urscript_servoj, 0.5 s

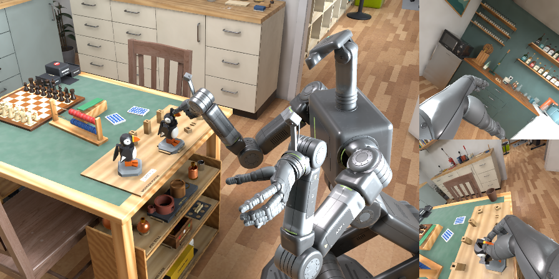R joints 54 -1 -2 102 -58 -114 115, 570 -369 483, 71 -39 -58, -61 -76 -23, 0, tips 15 37 124, 16 53 126, 7 45 63, -10 43 56, -22 42 51. L joints 65 31 9 131 -11 -108 84, 482 457 728, 97 10 -22, 8 -99 -13, 96, tips 15 12 123, 21 -106 124, 4 -106 125, -13 -107 122, -28 -104 102. Torso joints 173. Base. Camera 627 1133 1295, -11 -84 -53, -99 12 1
servoj([0.9426, -0.0221, -0.0326, 1.7837, -1.0104, -1.9910, 1.9990]) # right
rq_move(255) # right
set_thumb([0.015, 0.037, 0.124]) # right
set_index([0.016, 0.053, 0.126]) # right
set_middle([0.007, 0.045, 0.063]) # right
set_ring([-0.010, 0.043, 0.056]) # right
set_little([-0.022, 0.042, 0.051]) # right
servoj([1.1274, 0.5454, 0.1573, 2.2795, -0.1971, -1.8775, 1.4622]) # left
rq_move(0) # left
set_thumb([0.015, 0.012, 0.123]) # left
set_index([0.021, -0.106, 0.124]) # left
set_middle([0.004, -0.106, 0.125]) # left
set_ring([-0.013, -0.107, 0.122]) # left
set_little([-0.028, -0.104, 0.102]) # left
set_torso([0.173])
set_base([0.000, 0.000, 0.0000])

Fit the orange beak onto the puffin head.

servoj([0.9271, 0.0096, -0.0945, 1.7476, -1.0424, -1.9937, 1.9891]) # right
rq_move(254) # right
set_thumb([0.018, 0.048, 0.121]) # right
set_index([0.018, 0.041, 0.122]) # right
set_middle([0.007, 0.045, 0.062]) # right
set_ring([-0.011, 0.044, 0.056]) # right
set_little([-0.022, 0.042, 0.050]) # right
servoj([1.1255, 0.5449, 0.1576, 2.2794, -0.1974, -1.8762, 1.4627]) # left
set_base([0.000, 0.000, -0.0001])
